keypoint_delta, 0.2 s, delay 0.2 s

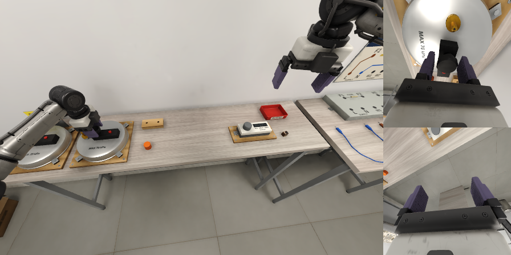R 284 225 333, 0 100 0, 99 0 -16, 94. L -420 488 379, 0 100 0, -10 0 100, 50. Base. Camera 592, 0 78 62, 100 0 0

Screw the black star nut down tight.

R500500500 L499500500471499490531499510 B500500500
